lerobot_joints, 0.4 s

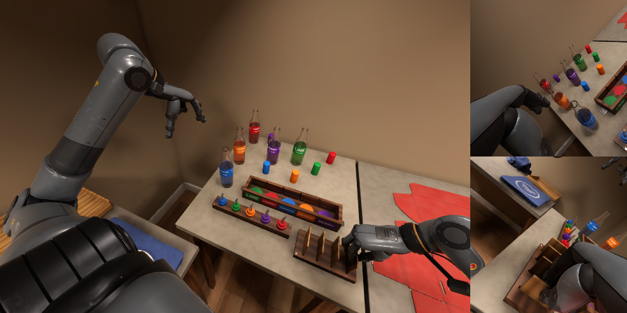R joints 38 51 -42 109 96 -73 -54, 485 -83 67, -2 6 -100, -23 97 6, 0, tips 16 39 123, 24 53 125, 6 54 124, -13 40 61. L joints -13 64 50 132 79 -99 18, 400 456 327, 0 0 -100, -100 0 0, 96, tips 17 13 122, 29 -106 123, 6 -107 125, -13 -40 67. Torso joints 687. Base. Head 38 40. Camera 117 52 602, 60 47 -64, 61 -79 0
{"right_j1.pos": 38.0, "right_j2.pos": 51.1, "right_j3.pos": -41.8, "right_j4.pos": 108.6, "right_j5.pos": 96.1, "right_j6.pos": -73.0, "right_j7.pos": -53.6, "right_grip.pos": 0, "right_thumb_x.pos": 16.4, "right_thumb_y.pos": 38.8, "right_thumb_z.pos": 122.9, "right_index_x.pos": 24.0, "right_index_y.pos": 53.3, "right_index_z.pos": 124.9, "right_middle_x.pos": 5.6, "right_middle_y.pos": 53.7, "right_middle_z.pos": 123.6, "right_ring_x.pos": -13.2, "right_ring_y.pos": 40.2, "right_ring_z.pos": 61.4, "left_j1.pos": -12.8, "left_j2.pos": 64.0, "left_j3.pos": 50.1, "left_j4.pos": 131.8, "left_j5.pos": 78.6, "left_j6.pos": -98.7, "left_j7.pos": 18.3, "left_grip.pos": 100, "left_thumb_x.pos": 16.8, "left_thumb_y.pos": 12.9, "left_thumb_z.pos": 121.8, "left_index_x.pos": 29.1, "left_index_y.pos": -106.0, "left_index_z.pos": 123.5, "left_middle_x.pos": 5.6, "left_middle_y.pos": -106.9, "left_middle_z.pos": 124.6, "left_ring_x.pos": -13.1, "left_ring_y.pos": -40.3, "left_ring_z.pos": 67.1, "t1.pos": 687.1, "forward.pos": 0.0, "left.pos": 0.0, "turn_left.pos": 0.0, "pan.pos": 37.8, "tilt.pos": 40.0}

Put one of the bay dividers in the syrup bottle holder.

{"right_j1.pos": 39.6, "right_j2.pos": 52.5, "right_j3.pos": -41.9, "right_j4.pos": 109.7, "right_j5.pos": 97.7, "right_j6.pos": -73.0, "right_j7.pos": -52.4, "right_grip.pos": 0, "right_thumb_x.pos": 20.5, "right_thumb_y.pos": 64.5, "right_thumb_z.pos": 111.3, "right_index_x.pos": 23.1, "right_index_y.pos": 39.2, "right_index_z.pos": 118.7, "right_middle_x.pos": 5.6, "right_middle_y.pos": 43.5, "right_middle_z.pos": 118.0, "right_ring_x.pos": -13.2, "right_ring_y.pos": 40.7, "right_ring_z.pos": 58.4, "left_j1.pos": -12.8, "left_j2.pos": 63.9, "left_j3.pos": 50.2, "left_j4.pos": 131.9, "left_j5.pos": 78.6, "left_j6.pos": -98.6, "left_j7.pos": 18.3, "left_grip.pos": 100, "left_thumb_x.pos": 16.8, "left_thumb_y.pos": 12.6, "left_thumb_z.pos": 122.0, "left_index_x.pos": 29.1, "left_index_y.pos": -106.0, "left_index_z.pos": 123.5, "left_middle_x.pos": 5.6, "left_middle_y.pos": -106.9, "left_middle_z.pos": 124.6, "left_ring_x.pos": -12.9, "left_ring_y.pos": -40.3, "left_ring_z.pos": 67.0, "t1.pos": 687.6, "forward.pos": 0.0, "left.pos": 0.0, "turn_left.pos": 0.0, "pan.pos": 37.8, "tilt.pos": 40.0}
